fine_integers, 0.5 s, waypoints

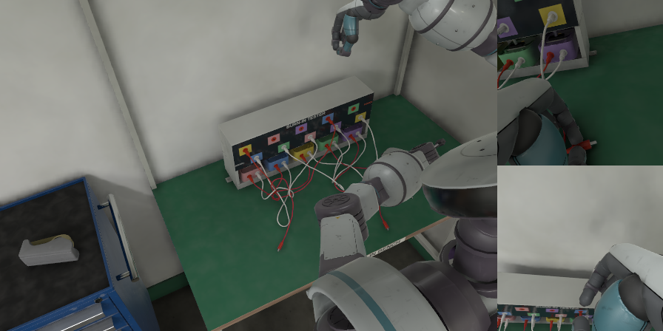R 705 -215 542, -6 33 -94, 93 -33 -18, 6, tips 24 39 133, 26 78 135, 9 54 93. L 621 -465 -1, 7 -28 -96, -94 -33 3, 0, tips 24 -45 132, 27 -69 135, 9 -54 90. Base. Camera -124 405 1190, 64 -25 -73, -43 -90 -8
70533,-21518,54232,-23292,-15945,-1989,636,2445,3923,13342,2643,7778,13535,869,5421,9272,62070,-46484,-148,23886,-16936,3264,0,2423,-4486,13188,2744,-6861,13452,880,-5416,8957,0,0,0

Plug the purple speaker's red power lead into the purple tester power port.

70516,-21510,54249,-23292,-15947,-1991,661,2401,3838,13332,2662,7791,13515,869,5470,9227,62052,-46502,-111,23882,-16940,3270,0,2523,-5148,12959,2834,-6246,13113,880,-5416,8189,-2,-2,-1
